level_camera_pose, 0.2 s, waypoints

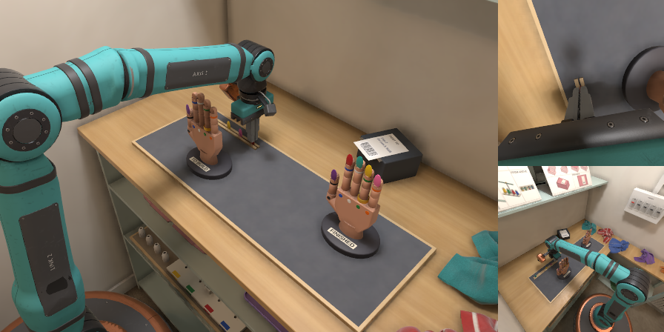R 7 708 936, 0 100 0, -73 0 -68, 1. Camera 1604, 0 66 75, 100 0 0
R502677484500600500427500432001

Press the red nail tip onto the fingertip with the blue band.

R502674484500600500427500432000
